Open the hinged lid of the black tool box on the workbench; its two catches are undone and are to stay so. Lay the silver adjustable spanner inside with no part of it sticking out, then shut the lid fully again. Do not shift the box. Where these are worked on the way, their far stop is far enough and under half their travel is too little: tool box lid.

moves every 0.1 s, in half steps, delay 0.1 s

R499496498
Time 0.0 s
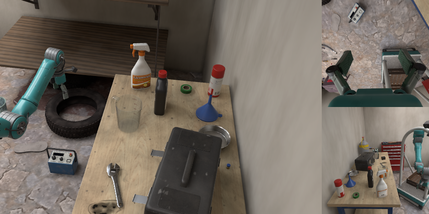C541 R379781591500600500566500425096

R503492491503502498500
R511484480509502491500
R519476467514504485500
R524468457521506481500
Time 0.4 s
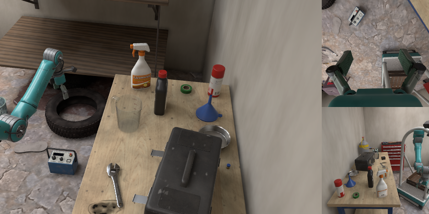C541 R381779589504600504565500424096

R529462451524506476500
R531458447525506473500
R535454439521508471500
R540448428515510470500
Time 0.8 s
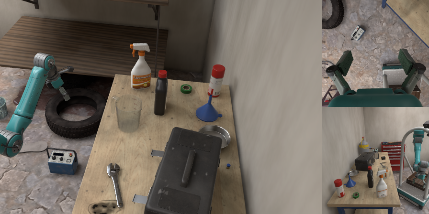C541 R387771578523595521561503421096

R543444421512512468500
R545440418507514468500
R547438416504516468500
R548438415503516469500
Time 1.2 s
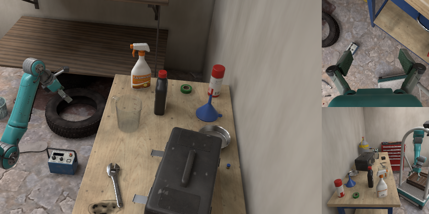C541 R397759561546585526554496416096

R547438414501516470500
R545438415499518471500
R545438415499520474500
R547438414498520477500
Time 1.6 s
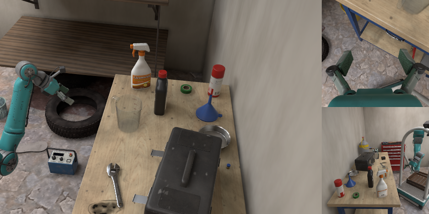C541 R407746542566573520542487410096

R545438415500520478500
R545438415498520480500
R545438415499520481500
R545440415500520483500
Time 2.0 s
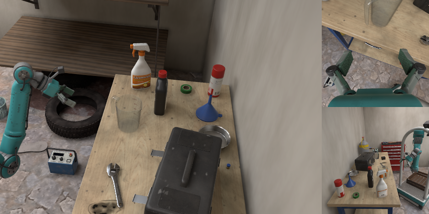C541 R417733524578562510527482405096

R548442415501520484500
R551446413502520489500
R556450412502518486500
R559454413505516482500
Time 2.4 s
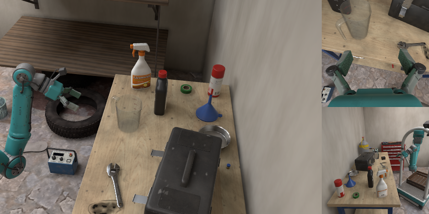C541 R427721505584554500511481402096

R560460412505516479500
R563466412506514477500
R567474414506514477500
R570478415507514478500
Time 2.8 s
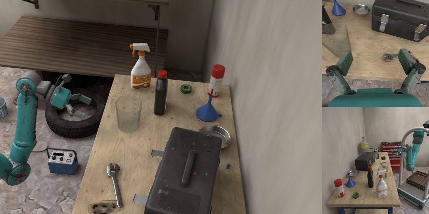C541 R441714486591540492498485401096

R571484416507512478500
R574490417505512479500
R575494419506512481500
R576496420506512481500
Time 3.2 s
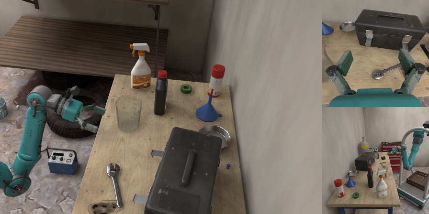C541 R457711468595527485487490401096

R576500420505512479500
R577506422505510479500
R576522430505508479500
R574544441503508481500
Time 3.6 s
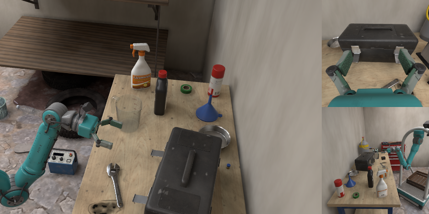C541 R474712451596514478478497402096

R564562458500506483500
R551570475497502485500
R537562486498500490500
R524546493499500491500
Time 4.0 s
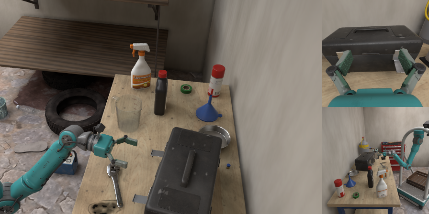C541 R487725442597503474474500403096

R513526498
R504512499
hold
hold
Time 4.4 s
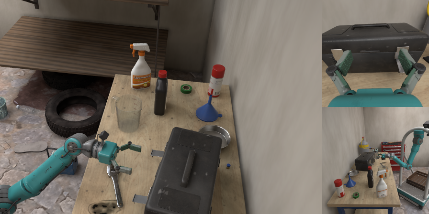C541 R490730442597500474474500403096

hold
hold
R497496500
R496494498
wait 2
R502500499
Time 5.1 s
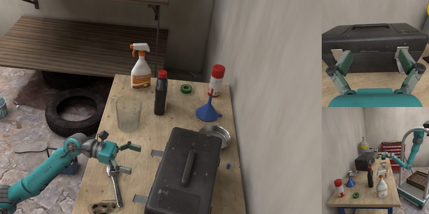C541 R489730442597500474474500403096

R516508501
R533518502
R550526502
R558532503
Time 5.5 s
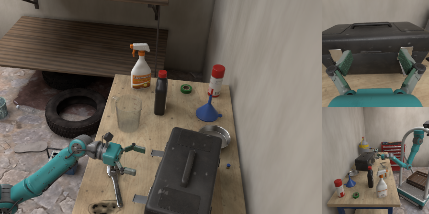C541 R495733442597500474474500403096

R551528503500498500500
R540520501
R530510498
R521502495
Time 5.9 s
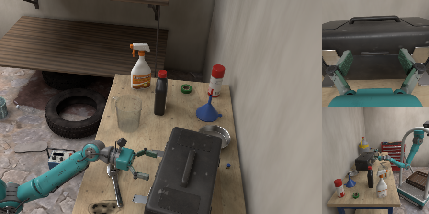C541 R506739443597500475475500403096

R509498496
hold
R499496498
R499498498500500500460
R499498498500500500460
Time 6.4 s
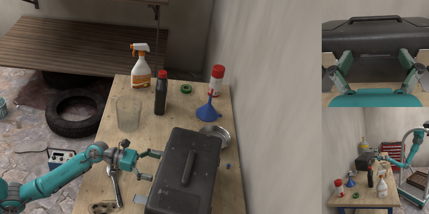C541 R508739442597500475475500403096

R497496500500500500460
hold
hold
R499498498500500500461
hold
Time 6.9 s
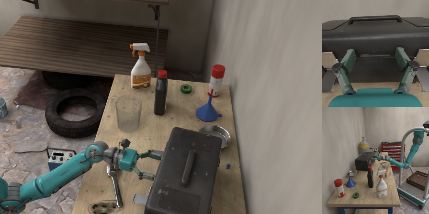C541 R508739442597500475475500403076

hold
R499496498
R499486498
R499474498
R502450499
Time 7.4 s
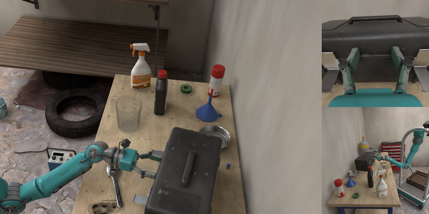C541 R508739442597501475475500403070

R505432497
R514420495
R521410492
R532406490
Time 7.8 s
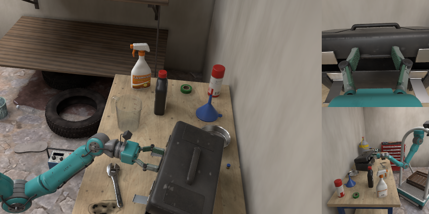C541 R510726442597501476476500403070

R541408489501502502500
R549414486502502506500
R556420483502502510500
R565426481504502512500
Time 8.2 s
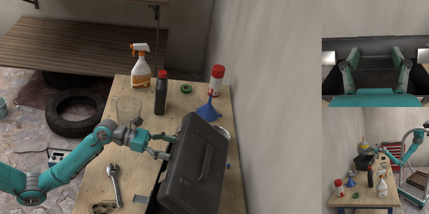C541 R520707439597504476476500403070

R570432481504502512500
R576442479504502512500
R580448478502502510500
R584458478502502510500
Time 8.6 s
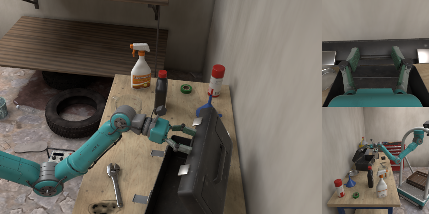C541 R536693435596515476476500403070

R586468477502502510500
R586476477502500510500
R584484478502500510500
R576492479502500510500
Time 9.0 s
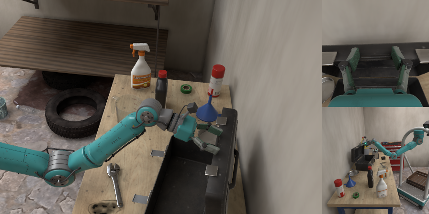C541 R556687430594525476475500403070

R563498483501500509500
R550502487501500504500
R535502490500500503500
R521500495500500503500
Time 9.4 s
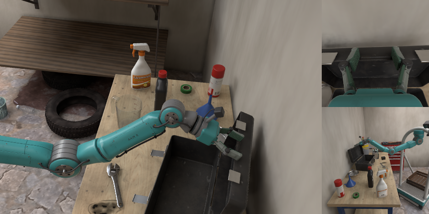C541 R571688426592533477475500403070

R512500496501500502516
R503498498500500500500
hold
R497496500
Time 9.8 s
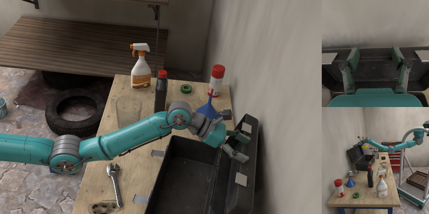C541 R575689425591535477475500403070

hold
hold
hold
hold
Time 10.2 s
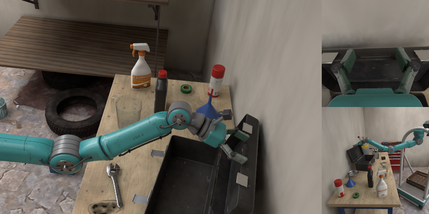C541 R575689424591534477475500403086

hold
hold
R496496501
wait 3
R476486504
R454478510
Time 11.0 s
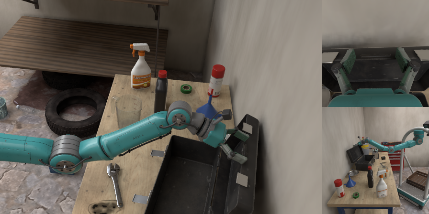C541 R575689425591534477475500403086

R432480518500502500500
R415490525501506502496
R405510532502508503500
R402528534502510503492
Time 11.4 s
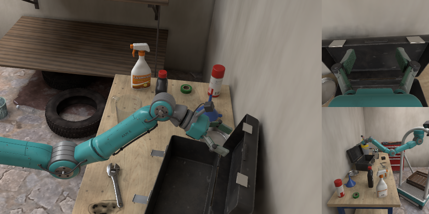C541 R559686430590535475473501404086

R400538535503512505500
R400540535503514505495
R400540535503514505500
R400540535503512505497
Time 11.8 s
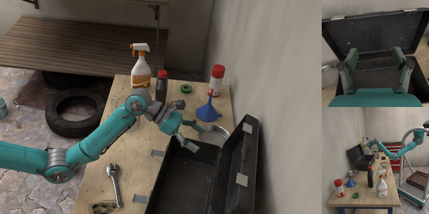C541 R538695437587538469465502406075

R400540535503512505500
R400540535503512505497
R401540537503512505500
R402542534503514505497
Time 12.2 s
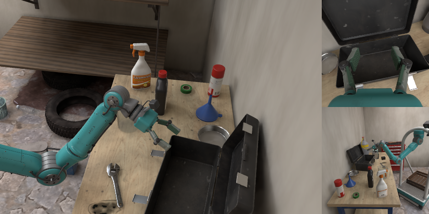C541 R516704446583542463458504409069

R402546531505514507500
R405552527506514508500
R407560521506514513500
R411566516508514514500
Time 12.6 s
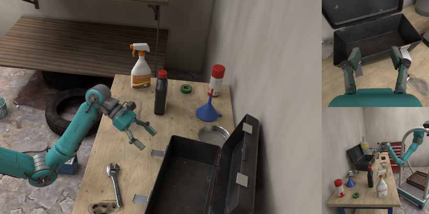C541 R496715453577547457449505414066

R416574509509514516500
R420580504510514518497
R424586499509514520497
R429586496508512519497
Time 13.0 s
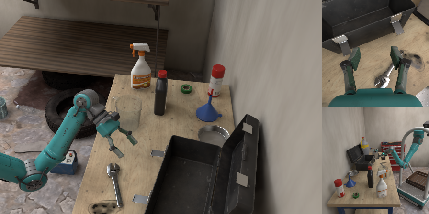C541 R478732455567558454441504419066

R435580494509510513500
R444572493510508510497
R458554495506506508500
R472536498505504507500
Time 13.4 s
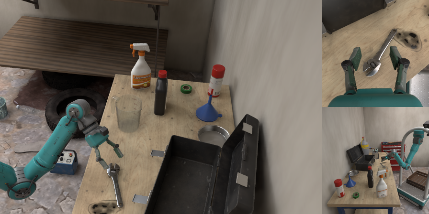C541 R465749454558567454436503424063

R484516499
hold
hold
hold
hold
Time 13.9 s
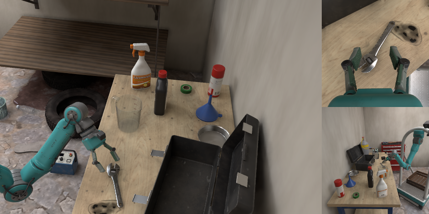C541 R463753454556569454435503424063

hold
R499498498
R500498497
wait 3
R503516493502500503500
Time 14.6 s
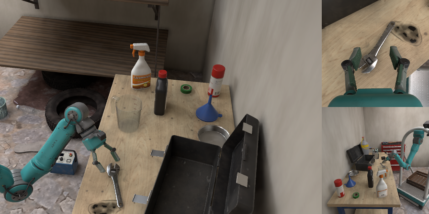C541 R463753454556569454435503424063

R508534487506502508500
R513546481508502511500
R515552480509502513500
R510544483507502510500
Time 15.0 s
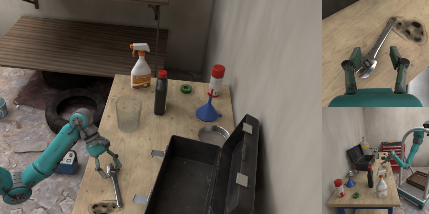C541 R465761451551574457433502425063

R508532487505502507500
R506524488503502505500
R506520491502502506500
R502510496
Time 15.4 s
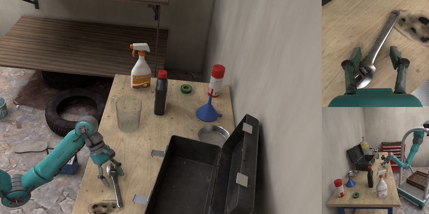C541 R467768448546578458432501427063

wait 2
R499498498500500500460
R499498498500500500460
R499498498500500500460
hold
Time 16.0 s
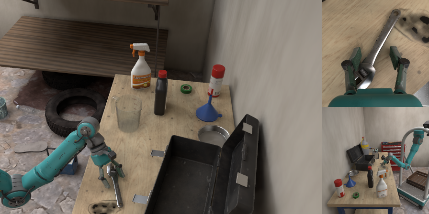C541 R468769448545579458432500427063

hold
R497498500500500500460
R497498500500500500461
hold
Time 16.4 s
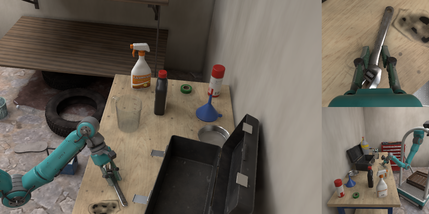C541 R468769448545579458432500427026

hold
hold
hold
hold
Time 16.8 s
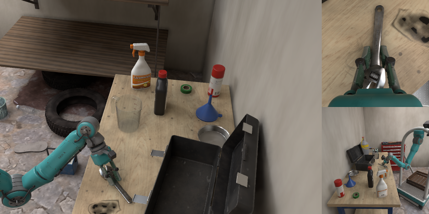C541 R468769448545579458432500427022

hold
hold
R497484500499498496500
R497466500499496491500
R497448500499494488500
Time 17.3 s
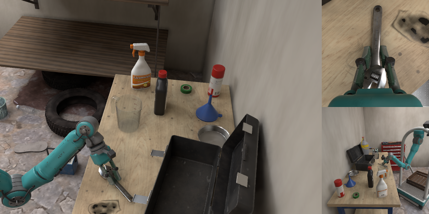C541 R468767448547578458432501426022

R496442501499494488500
R496450501
R497464500
R497478500499500498500
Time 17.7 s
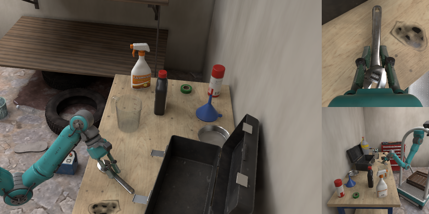C541 R467757448553575459435505424021

hold
hold
hold
R493482500499494496500
R484462501499488491500
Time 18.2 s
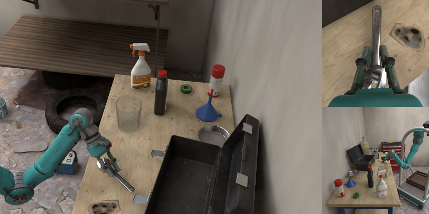C541 R467756448553574459435505424021

R475438506497482485500
R467420508496476483500
R465406510494472485500
R470402509494472487500
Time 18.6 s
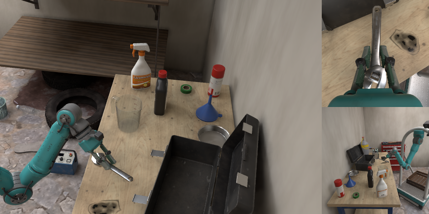C541 R462744450565568466447508416021

R495418506493468493500
R523440501493464497500
R549466497495464503500
R566484493497464507500
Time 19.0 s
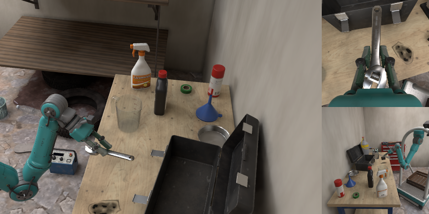C541 R461727451576562480470506405021

R572494491497464509500
R572498491496466512500
R571498494496466512500
R570498492496464512500
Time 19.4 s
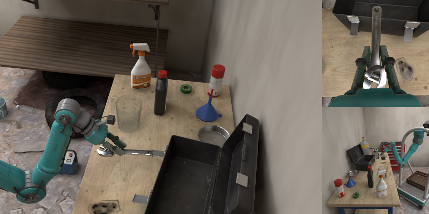C541 R477725450573568498495502400021

R569498491496464512500
R568498492498464511500
R569496494499464508500
R570496492499464506500
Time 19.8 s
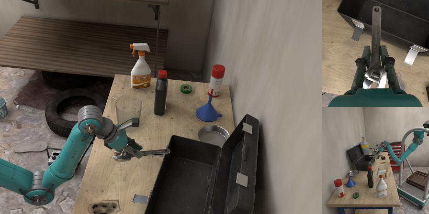C541 R492726449565575515522500403021

R570498492500464503500
R570498492498464501500
R570496492498462501500
R571496490500462500500
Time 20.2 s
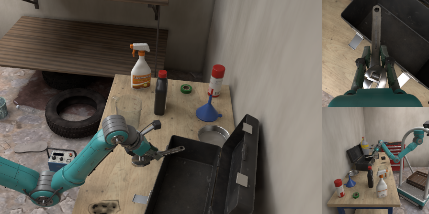C541 R508726447556577531548500412021

R571496490500464500500
R570498492498464501500
R570506492498464501500
R568522492500464500500
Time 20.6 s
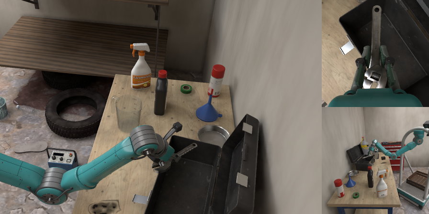C541 R524726445543578545571500430021

R554552494500470500500
R538582495499480498500
R519600496499490498500
R505604497
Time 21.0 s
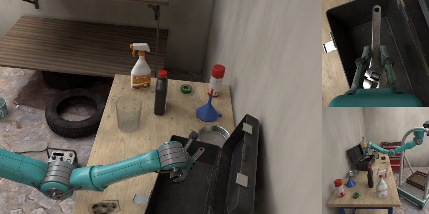C541 R537737444532579553586500448021

R497598500
R496588501
R496566501
R497544500
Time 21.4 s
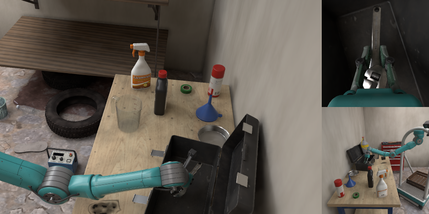C541 R538759444531579553586500449021

R497530500
R497524500500500500523
R497510500
R497500500
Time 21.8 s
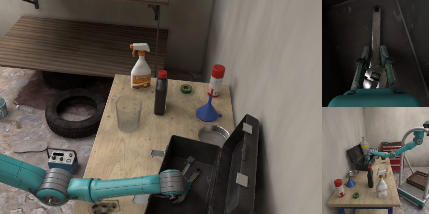C541 R538768444531579553586500449021

hold
hold
hold
hold
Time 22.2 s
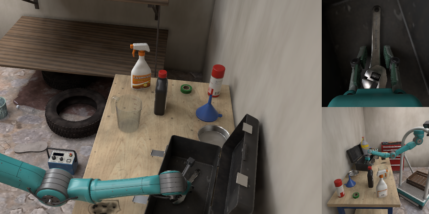C541 R538768444531579553586500449044

hold
R497496500
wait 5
R496496501
hold
hold
hold
R498474501500502500500
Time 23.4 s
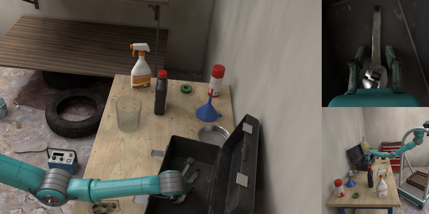C541 R538768444531579553586500449045

R498448501502504499500
R497422500502506496500
R499408498502508496500
R500396500502510496500
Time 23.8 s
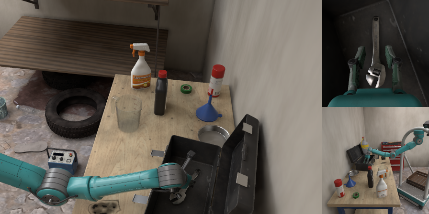C541 R538756444535578553584499446045

R500390500501512494503
R502388496503516493500
R509390491505522489507
R514406488505528487500
